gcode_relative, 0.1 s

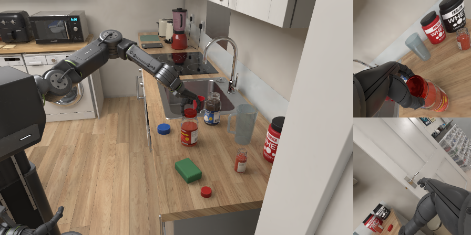R 445 -17 140, 31 95 0, 95 -31 0, 81, tips 12 -31 89, 18 110 90, 3 111 91, -11 111 88, -26 106 69. L 390 594 165, 1 2 -100, -50 -87 -2, 53, tips 13 -7 105, 20 -72 106, 5 -73 105, -9 -36 47, -18 -35 43. Camera 875 -180 680, -50 70 -51, 81 58 0

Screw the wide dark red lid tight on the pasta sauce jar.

T2 G91 G1 X-0.6 Y-0.1 Z-1.2 A0.0 B0.0 C0.0 S38.3
